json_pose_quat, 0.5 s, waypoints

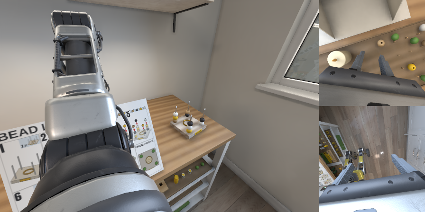R 305 -352 446, 0 0 -100, 0 -100 0, 110. L 34 608 88, -21 -35 -91, -86 51 0, 42. Base. Head 62 30. Camera 83 80 466, 41 77 -50, 88 -47 0
{"right": {"position": [0.305, -0.352, 0.446], "rotation": [0.001, 1.000, 0.000, 0.000], "gripper": 0.110}, "left": {"position": [0.034, 0.608, 0.088], "rotation": [0.180, 0.486, -0.849, 0.103], "gripper": 0.042}, "base": [0.000, 0.000, 0.000], "head": [1.080, 0.518]}

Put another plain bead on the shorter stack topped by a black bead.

{"left": {"position": [-0.020, 0.578, 0.069], "rotation": [0.164, 0.610, -0.764, 0.131]}, "base": [0.001, 0.000, 0.000], "head": [1.078, 0.519]}
